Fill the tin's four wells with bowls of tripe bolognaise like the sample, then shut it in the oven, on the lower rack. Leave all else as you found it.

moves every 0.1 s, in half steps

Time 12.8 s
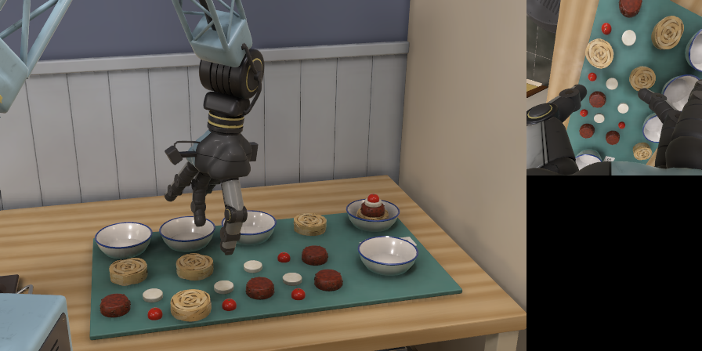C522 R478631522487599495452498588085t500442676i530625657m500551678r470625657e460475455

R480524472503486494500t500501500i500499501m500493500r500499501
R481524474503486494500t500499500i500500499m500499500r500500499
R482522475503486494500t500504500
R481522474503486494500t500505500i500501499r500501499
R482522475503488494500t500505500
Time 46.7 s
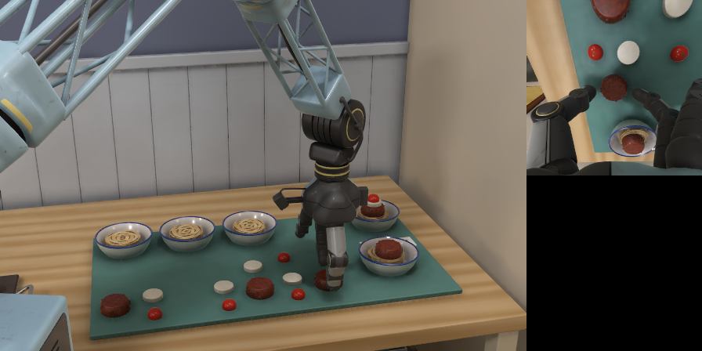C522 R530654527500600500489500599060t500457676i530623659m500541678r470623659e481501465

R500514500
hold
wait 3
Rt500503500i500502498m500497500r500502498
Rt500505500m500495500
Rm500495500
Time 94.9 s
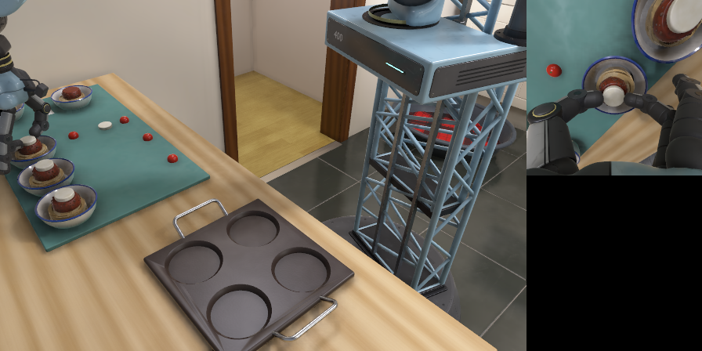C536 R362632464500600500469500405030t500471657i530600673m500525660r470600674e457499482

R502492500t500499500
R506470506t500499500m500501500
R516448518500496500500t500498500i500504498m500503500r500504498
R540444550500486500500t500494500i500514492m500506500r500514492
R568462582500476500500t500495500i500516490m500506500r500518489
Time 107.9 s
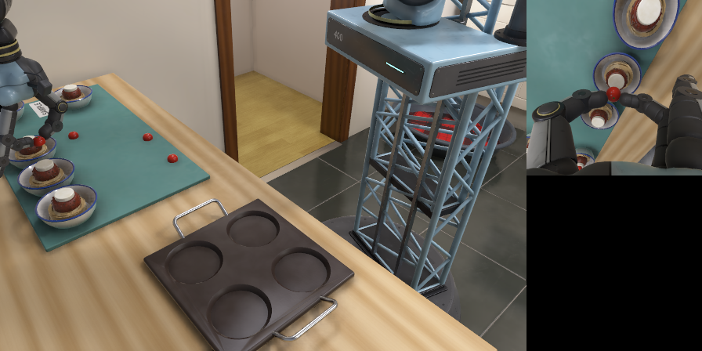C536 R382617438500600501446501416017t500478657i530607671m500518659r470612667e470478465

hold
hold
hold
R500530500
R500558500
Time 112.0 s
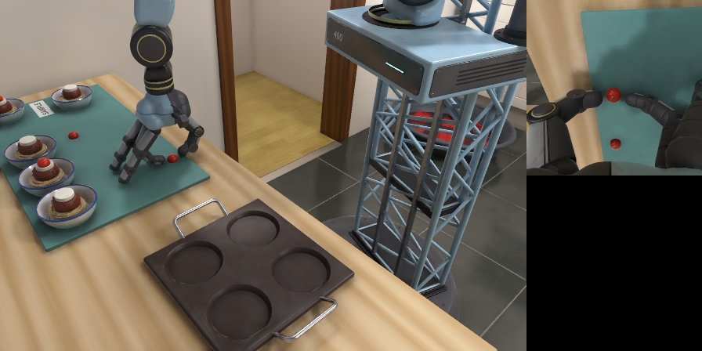C536 R445644462500600500418500443033t500470657i530625657m500526659r470625657e480464469

hold
R500506500
Rt500501501
hold
Rt500503501m500498501
R500502500t500505501m500496501
hold
R500502500m500496501
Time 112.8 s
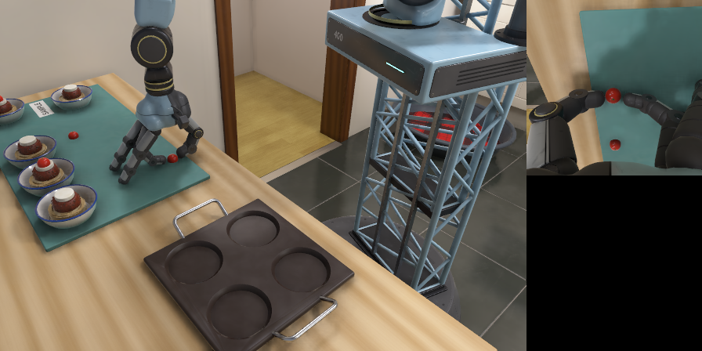C536 R445643462500600500418500443027t500473657i530625657m500524659r470625657e480464469

Rt500503501m500496501
Rm500496500
Rt500503500m500495500
Rt500504500m500495500
Rt500499500m500500501
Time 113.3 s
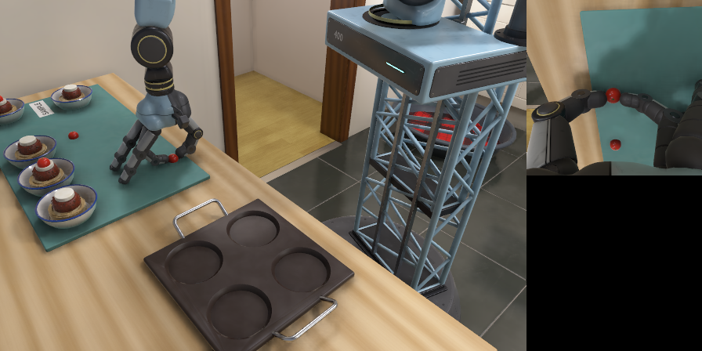C536 R445643462500600500418500443018t500477658i530625657m500518660r470625657e480464469

Rt500500499i500498502m500498499r500498502
Rt500501499i500493506m500497498r500493506
Rt500503499i500493506m500496498r500493506
R500494500i500492506r500492506
R500480498i500492506m500497499r500492506
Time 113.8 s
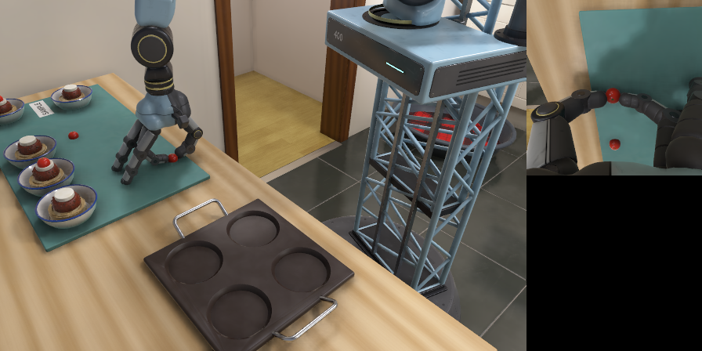C536 R444643462499600500418499443017t500477657i530617663m500517659r470618663e480464469

R498454496i500492506m500496499r500492506
R494424494i500492505r500492505
R488402486i500492505r500492505
R478390474500504498500i500493504r500493504
R458406452500512498500i500494503r500494504e554458470
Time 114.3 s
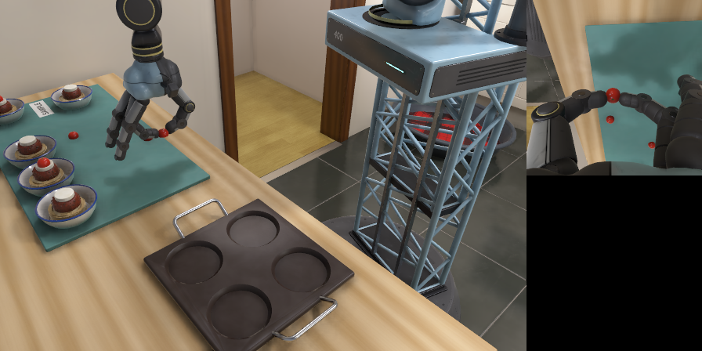C536 R441622458500600499417500445017t500477657i530605671m500517660r470606670e492451470

R434440428502524498500e522492446
R418476408502530498500e494524430
R412492400500532500500
R414496400500530500500
R414498400500530502500
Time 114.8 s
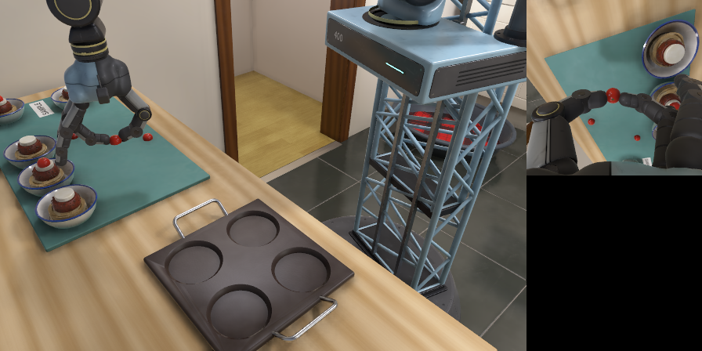C536 R421616435501600500405501468017t500477657i530602672m500517660r470603673e492456454

R414504402500530502500
R418506408500530502500
R428504420500528502500
R442506434498524502500
R462506456498516502500
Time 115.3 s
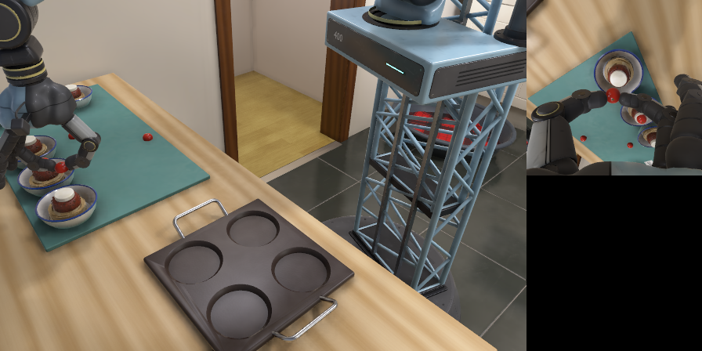C536 R403617414501600500400501491017t500477657i530602672m500517660r470603673e486469440

R482502482
hold
hold
hold
hold
hold
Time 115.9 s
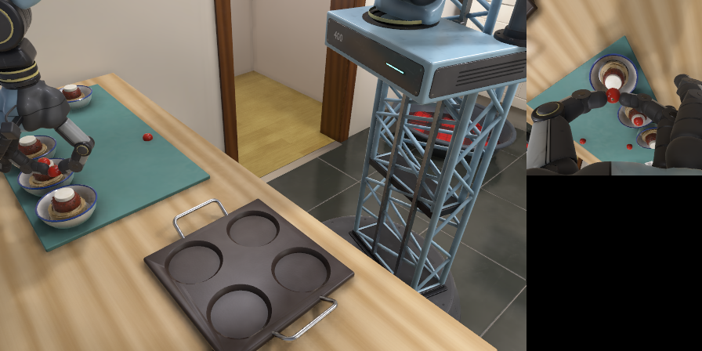C536 R402617413500600500400500492017t500477657i530602672m500517660r470603673e485471438

R500530500
R498558500
R498570500
R496552498
R500528500
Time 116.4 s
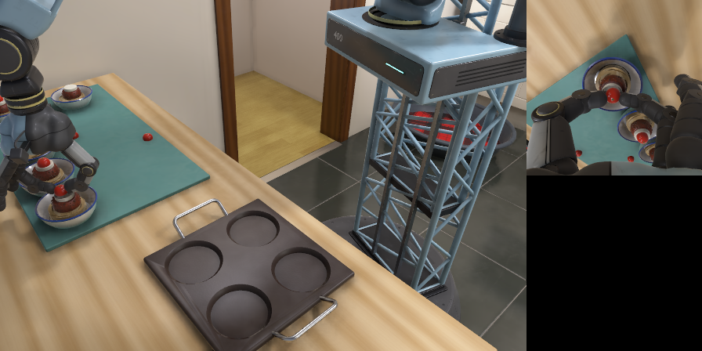C536 R402629413500600500400500492017t500477657i530602672m500517660r470603673e481478437

hold
R500500500500500500500
hold
hold
Rt500501500m500498499
R502498500t500501500m500499500
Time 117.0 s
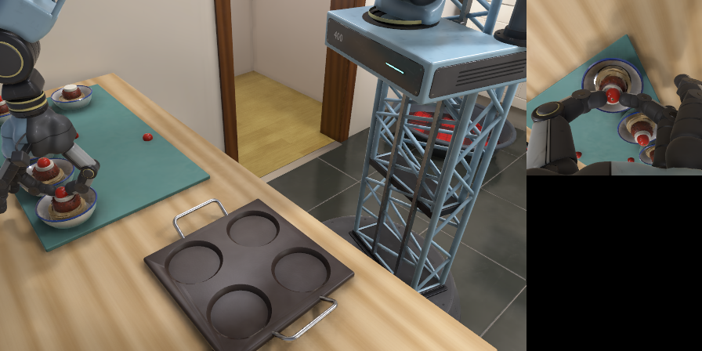C536 R402629413500600500400500492017t500477657i530602672m500517660r470603673e481479436

Rt500499500m500501500
R500492502
R502470508t500498500m500502500
R506448522t500498500
R520448562t500495500i500511494m500507500r500511493
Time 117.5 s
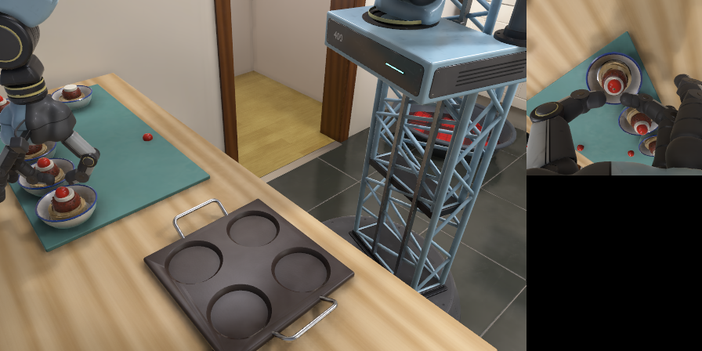C536 R402624414500600500400500492020t500476658i530602672m500519660r470603673e483475438

R534464604t500494500i500516490m500508500r500515490
R540482632t500496500i500516489r500515489
R542490636i500511491r500512491
R544496636i500507494r500508494
R544502636i500505496r500505496
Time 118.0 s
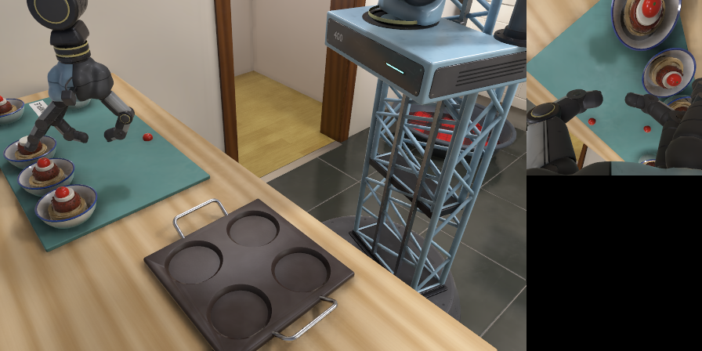C536 R413619448500600500400500492033t500471657i530622658m500527660r470624658e486462455

R544510638
R542522636
R540536628
R536546618
R530548594
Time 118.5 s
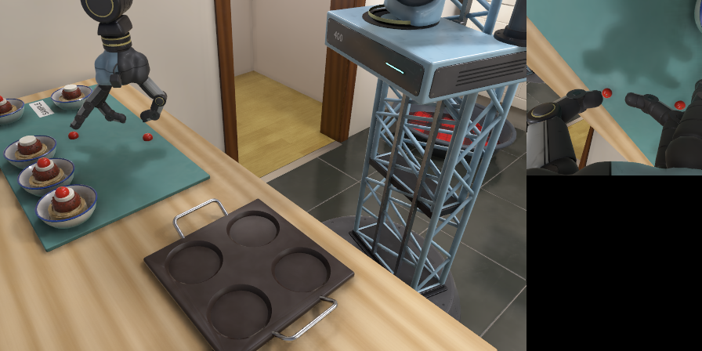C536 R422627480500600500400500492033t500470657i530625657m500527660r470624657e484459474

R522542570
R514526536
hold
R500500500
hold
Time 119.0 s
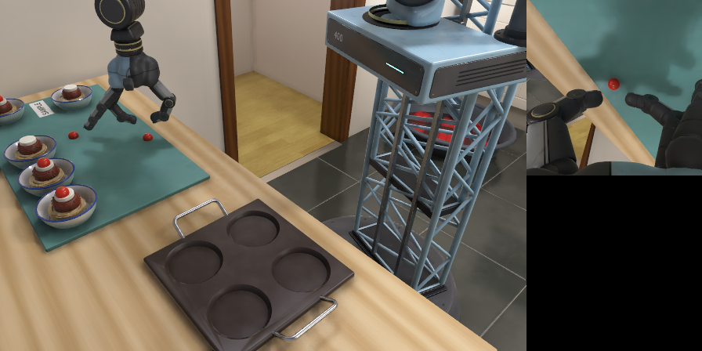C536 R425631487500600500400500492033t500470657i530625657m500527660r470624657e481461480

hold
hold
R500530502
R500560502
R500572502
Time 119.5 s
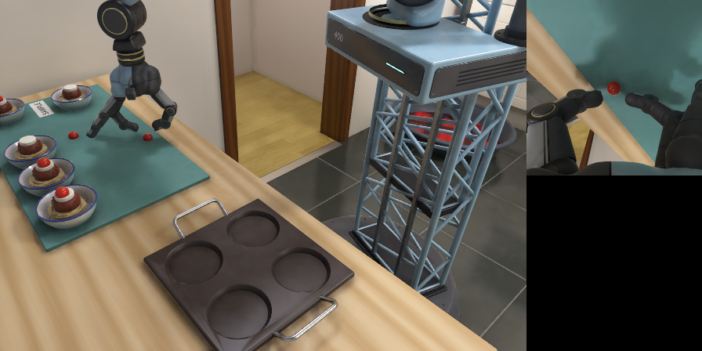C536 R425639487501600500400501492033t500470657i530625657m500527660r470624657e477465481

R500554500
R502528500
hold
Rt500500501
Rm500501502
hold
Rt500503501m500498502
R500502500t500505501m500496501
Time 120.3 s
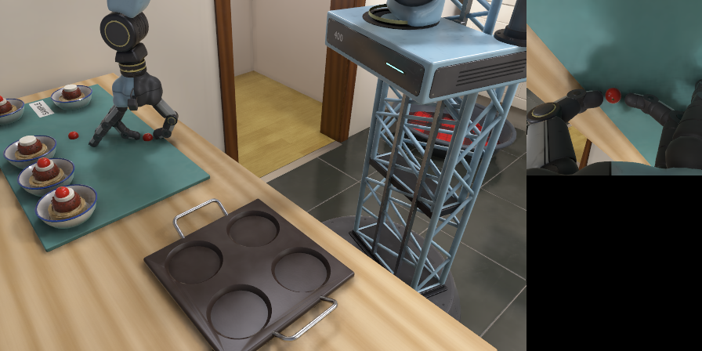C536 R425644487500600500400500492032t500471657i530625657m500526659r470624657e474470481

hold
Rm500496501
R502502498t500503501m500496501
Rm500496501
Rt500503500m500496500
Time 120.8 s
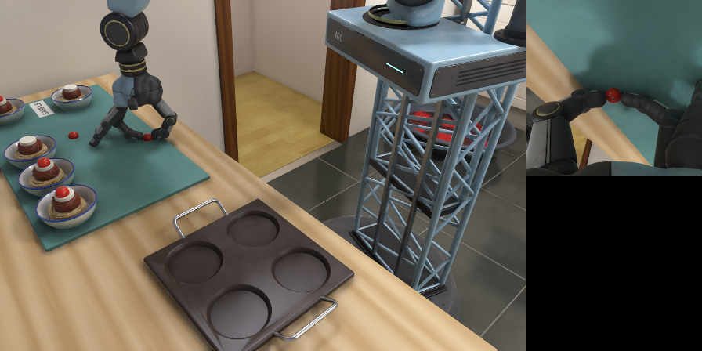C536 R425643487500600500400500492019t500477658i530625657m500519660r470624657e474470481

Rt500503500m500495500
Rt500501500m500499500
Rt500500499i500498502m500498499r500499500
Rt500501499i500493506m500497499r500495504
Ri500493506m500497499r500493506
R500494500t500502499i500492506m500496499r500492506
R498478498t500503499i500492506r500492506
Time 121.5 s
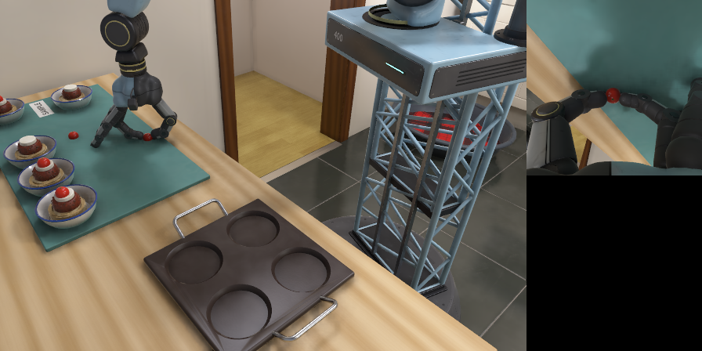C536 R424643487500600500400500492017t500477657i530620661m500518659r470620661e474469481

R496452498i500492506r500492506
R492422496i500492505r500492505
R482400492i500492505r500492505
R464390486i500493505m500496499r500492505
R436408478i500494504r500494504
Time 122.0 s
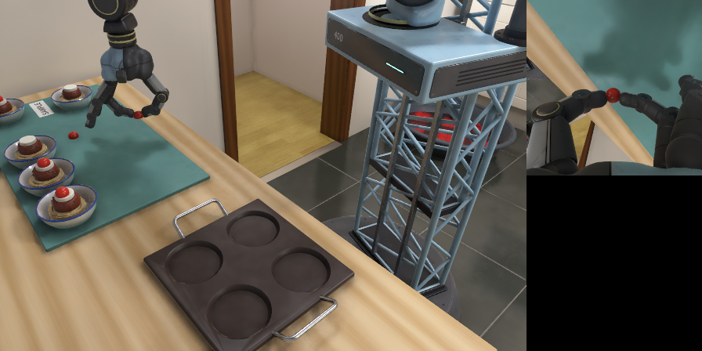C536 R421624485500600500400500492017t500477658i530607670m500517660r470607670e484458479

R404444466
R382478456t500503499i500499500e462544466
R372494452i500499500m500496498e448562464
R372496452
R374498454
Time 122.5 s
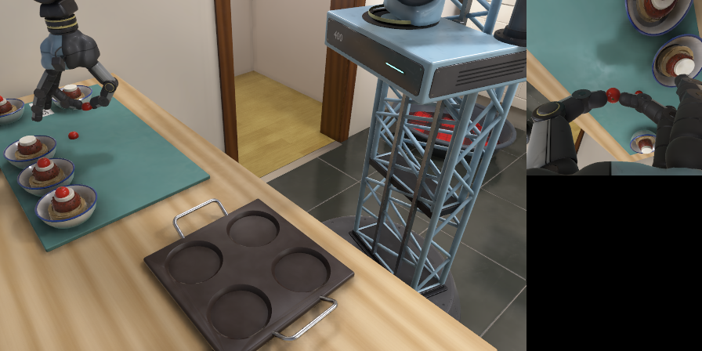C536 R393616475501600500400501492016t500477658i530603672m500517660r470603672e477467472

R376504454
R380506456
R394506460
R416508468
R444506480
